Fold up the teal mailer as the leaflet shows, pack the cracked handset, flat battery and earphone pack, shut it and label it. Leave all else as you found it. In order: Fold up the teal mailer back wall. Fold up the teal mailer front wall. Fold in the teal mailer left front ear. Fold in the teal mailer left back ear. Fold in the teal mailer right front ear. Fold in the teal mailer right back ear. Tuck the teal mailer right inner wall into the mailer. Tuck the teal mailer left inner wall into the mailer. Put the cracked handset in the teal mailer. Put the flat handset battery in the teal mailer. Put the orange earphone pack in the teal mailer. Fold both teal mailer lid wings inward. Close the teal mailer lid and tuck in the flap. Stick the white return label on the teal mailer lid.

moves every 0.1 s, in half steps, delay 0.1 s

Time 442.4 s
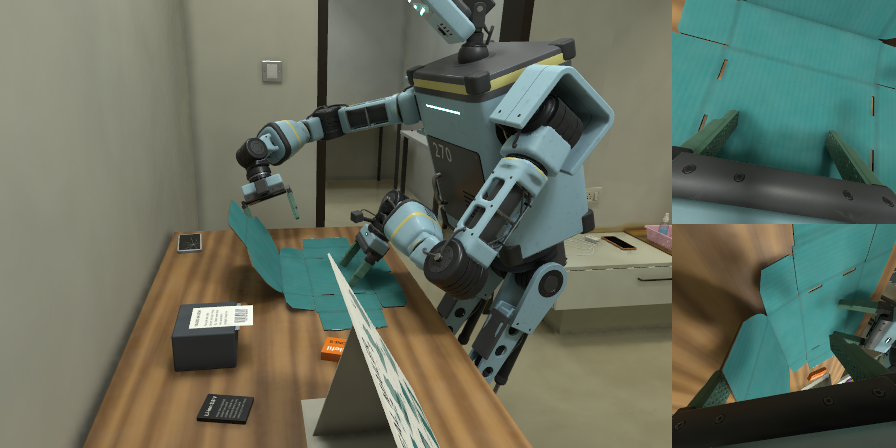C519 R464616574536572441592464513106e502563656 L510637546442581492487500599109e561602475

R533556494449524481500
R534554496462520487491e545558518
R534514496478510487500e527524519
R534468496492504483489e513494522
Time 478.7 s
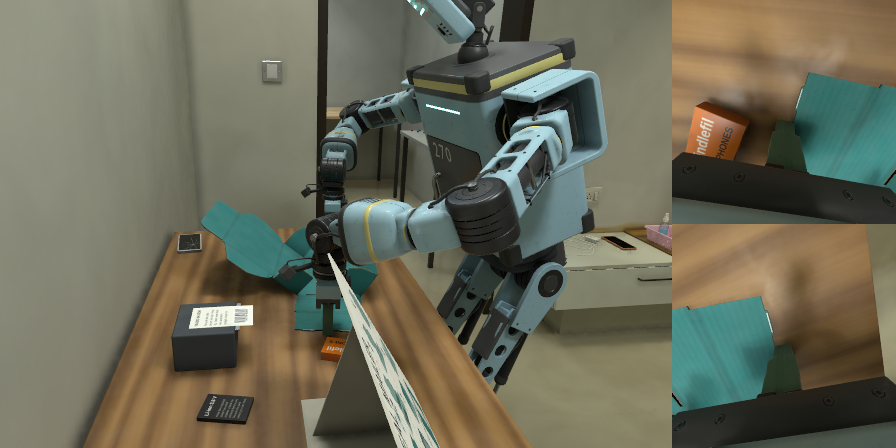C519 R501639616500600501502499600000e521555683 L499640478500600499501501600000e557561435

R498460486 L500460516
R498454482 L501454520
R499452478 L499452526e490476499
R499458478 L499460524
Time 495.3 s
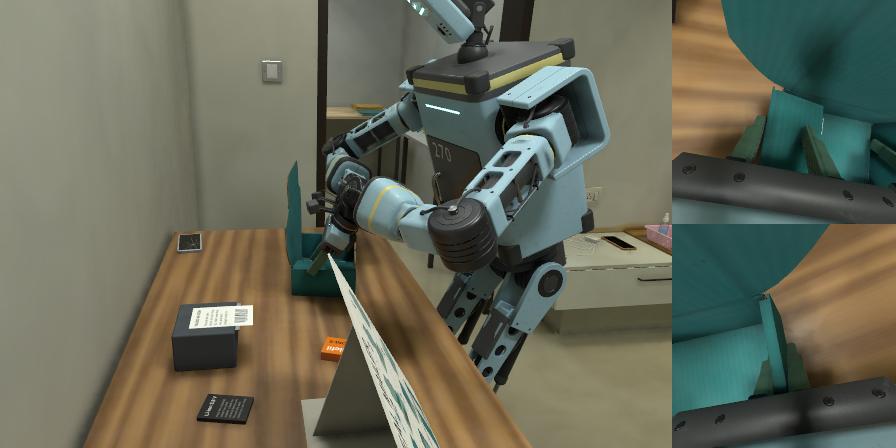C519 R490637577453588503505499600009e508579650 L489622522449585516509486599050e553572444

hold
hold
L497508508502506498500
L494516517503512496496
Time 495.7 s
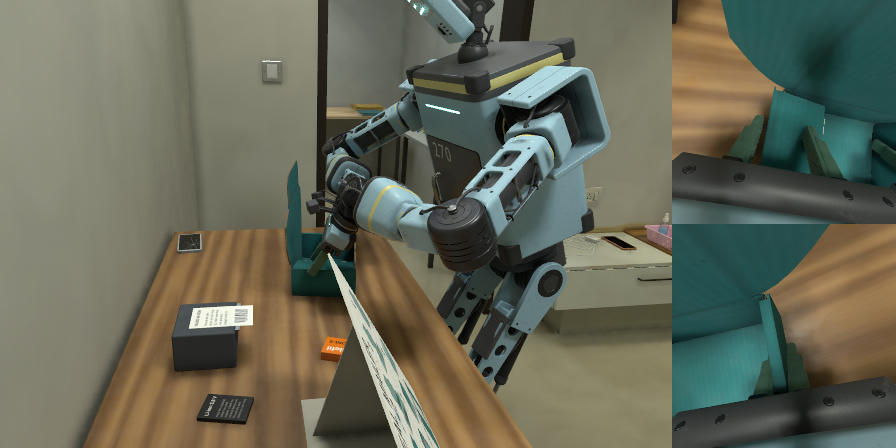C519 R490637577453588503505499600009e508578650 L489622523450585517511486598050e553572445

L493526511494504497500
L494532501482492500500
L496524499484490502500
hold
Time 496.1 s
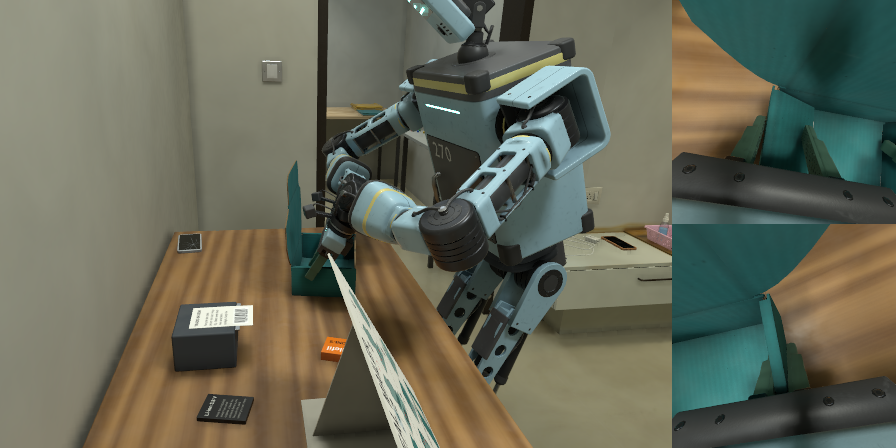C519 R490637577453588503505499600009e508578650 L488627524451586511510493599047e551574448

hold
hold
L493512493492496499500e491496509
L486524488486492500495e485500520
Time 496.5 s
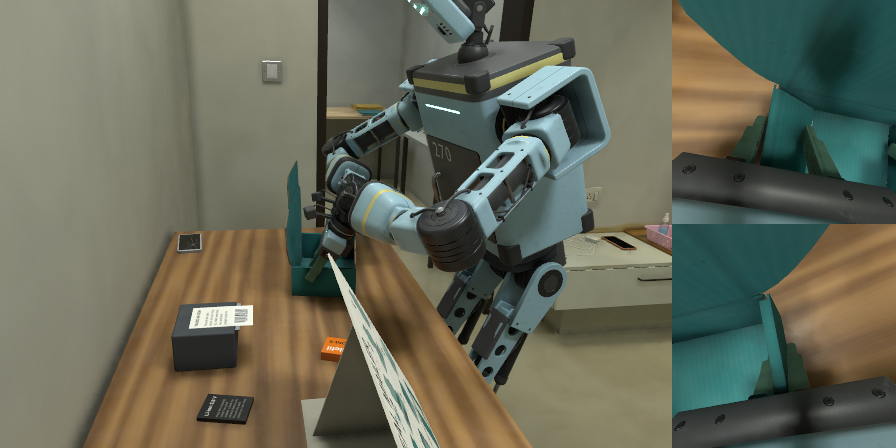C519 R490637577453588503505499600009e508578650 L488628523451587507508496600047e549574450

L484532488488494502500
L488532487494496501491
L494520483
L495506480498500500479
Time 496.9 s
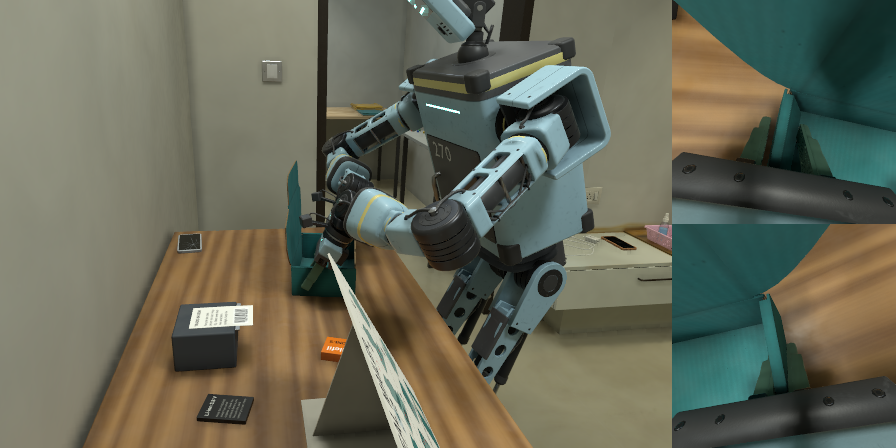C519 R490637577453588503505499600009e508578650 L485633521450587501505501600034e548576453

R500502500 L497502480
L495498476496498499490
L498502484496498499492
hold
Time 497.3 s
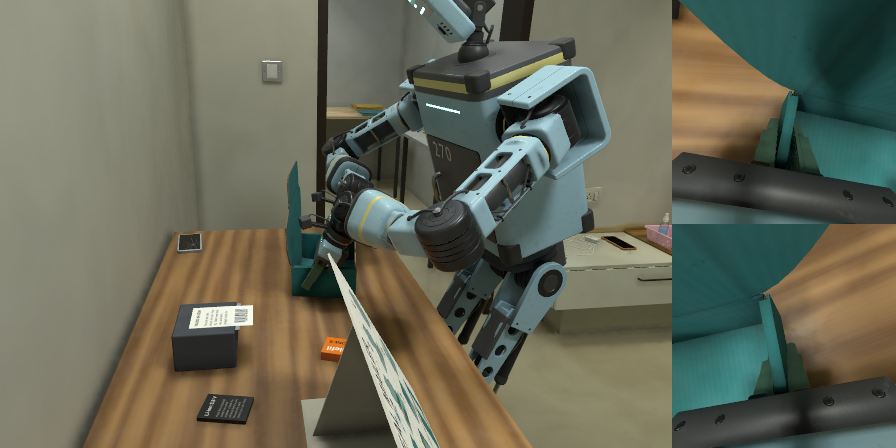C519 R490637576453588503504499600009e508578650 L485633520451587503506500600011e550575451

L497502490494498501496
R501502506500500502500
L497500492
L497502492
L497514492
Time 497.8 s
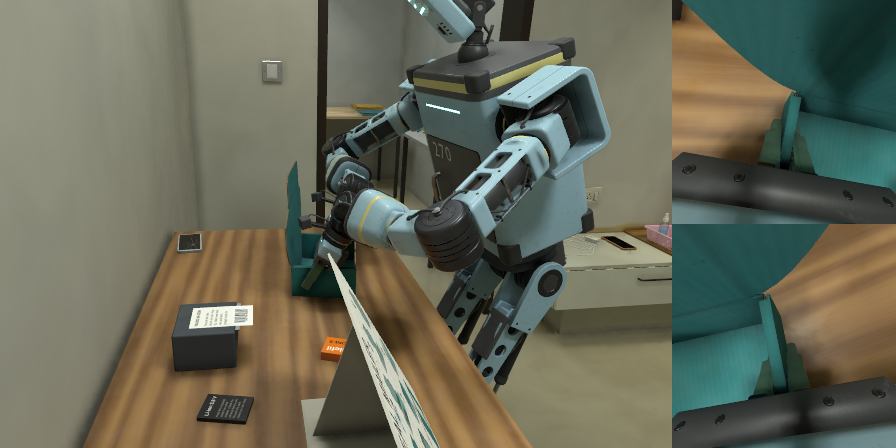C519 R490637576453588503504499600009e508578650 L485633519451587502506501600009e550575451

L497528490
L499542490
L499552490
L500548488496498499500
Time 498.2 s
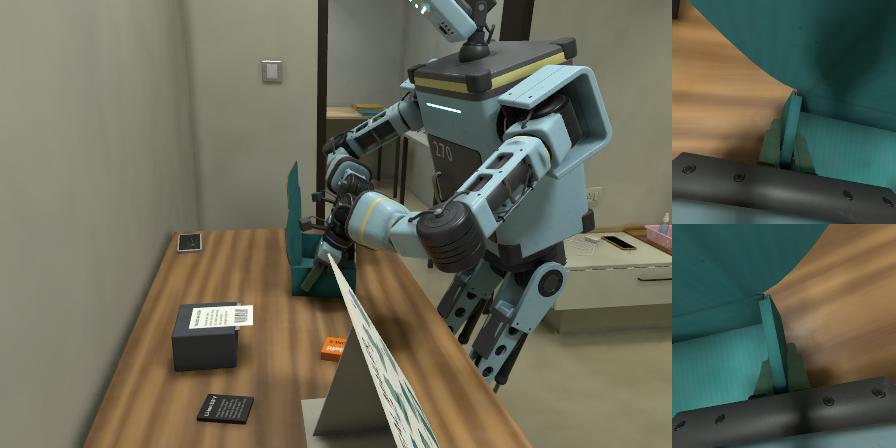C519 R490637576453588503505499600009e508578650 L485635520449586503506500600010e550576451

L500538488496498499503
L500534488496498499497
hold
L498528488
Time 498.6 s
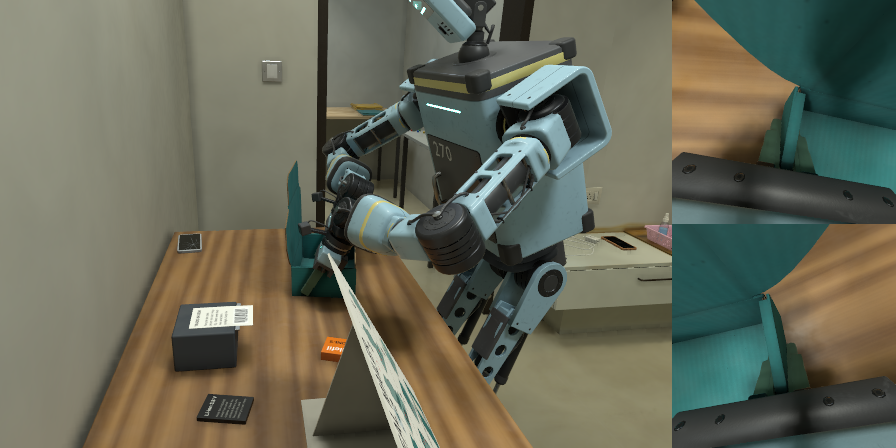C519 R490637576453588503505499600009e508578650 L485637520451587502506501600009e550577452

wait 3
R499494504500498502510 L498516488
R501482504500498502522 L499504490498498502508e499494496
R508464503 L499496490
R516452500498498502513 L499488496498500502517
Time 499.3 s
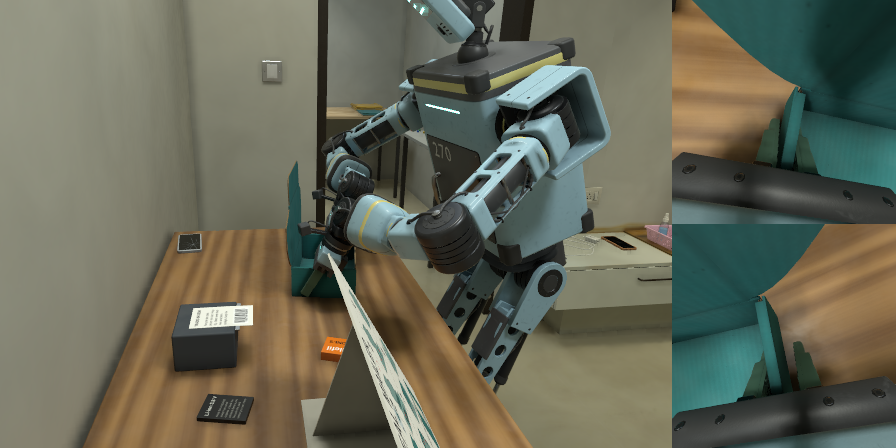C519 R491633577453588503504499600031e507578650 L485637518451587501505501600017e550576451

R522440501 L506478499
R523434507502498500515e486476502 L512466502500500502505
R511446525504490497500 L520454501
R492464543505480495523 L526442499500500500505
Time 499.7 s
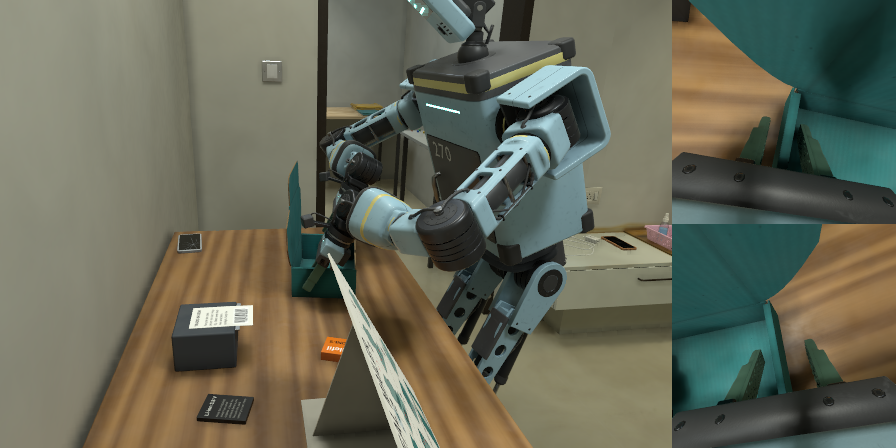C519 R496620579453588502500498600053e506572653 L488629518450587501505502600035e550573449

R471486568507472493500 L531438494499498496500
R457502584509464491530 L536442485501496492493
R450510591511460490500 L541452462502492486500e515466464
R446510592511458490521 L547462441501488480489e524462454
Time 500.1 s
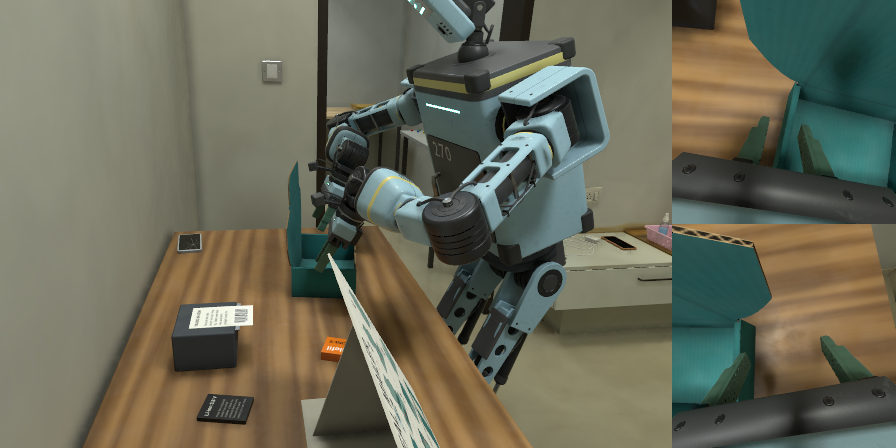C519 R489618593458591497479494598096e511563668 L494618516454589501503501600033e551570445

R441514589513452488500 L551468427503486473500
R438516583514446486500 L552474422504486469493
R435516571514440486500e517458524 L548476425502486471500
R434516561514438484500 L543478432503486475500
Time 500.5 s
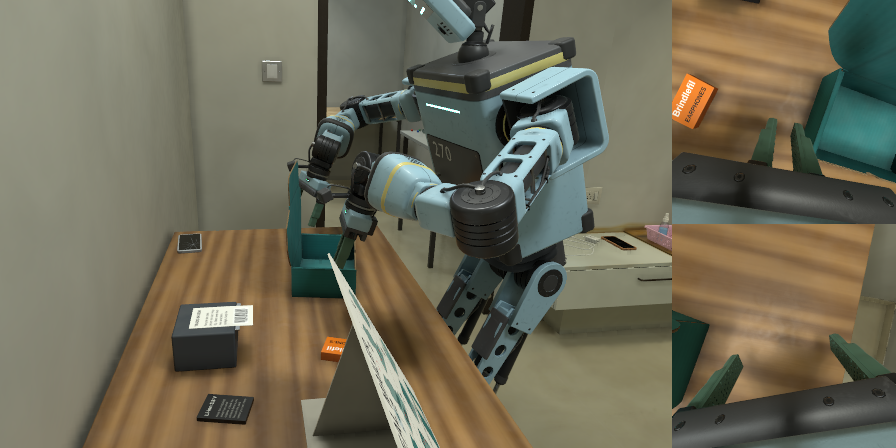C519 R474622614471595491439489579110e522549685 L506610498474596498492500600019e561560432

R430516554516438484500 L540480436503488475493
R428518550516436486500 L540482436503488475500
R425518544516434486500 L540482438503488475500
R421516543518434483500 L542480436503488475496
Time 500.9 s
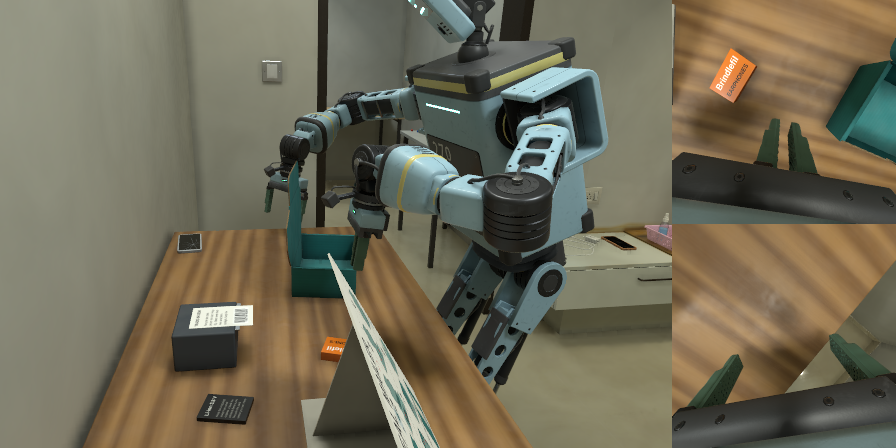C519 R459625625487599491409491541110e517548681 L515606484491600499482500598012e570555425

R416518539518434483500 L542478436501488476500e541470474
R416518535516436486500 L540480438501486478500e539470477
R444510522511458490500 L527488460502492486500
R481506509 L510496485501498494500
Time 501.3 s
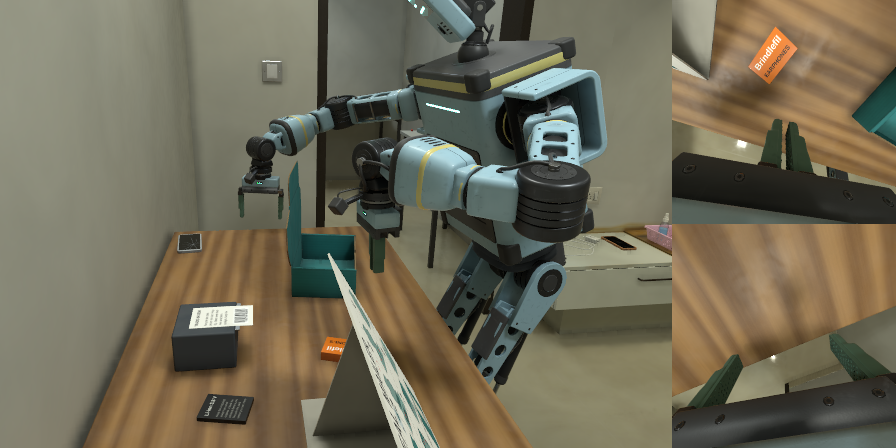C519 R443628631500600499400500500110e506550668 L523602472506600500475501597007e578550421

R499500504502496502500
hold
hold
hold
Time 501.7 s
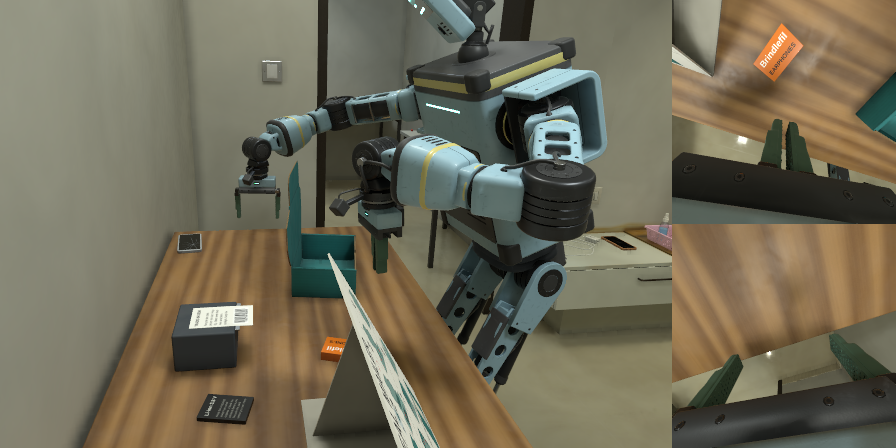C519 R442628632499600500400499498110e506550668 L523601472507600500475502597007e578550421

R500502498 L500502498
R502502498 L502502498
hold
hold
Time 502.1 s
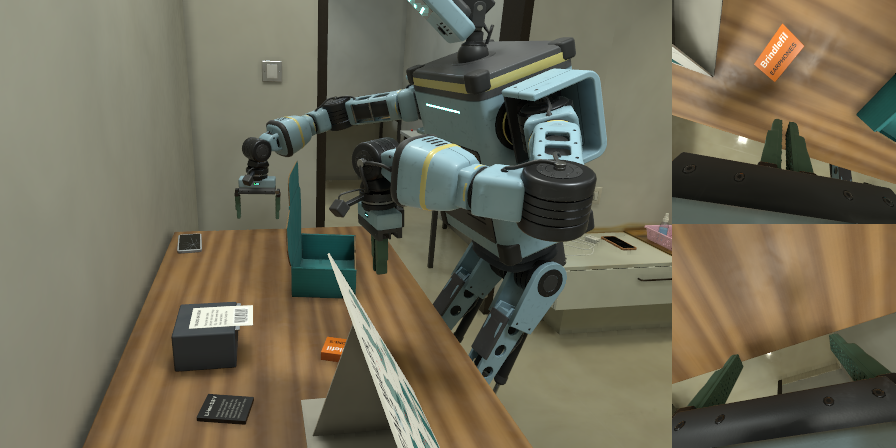C519 R443628632499600500400499498110e506550668 L523602471507600500475502597007e578550421

hold
B502498504
B509493515
R498502500 B520485531
B529477544
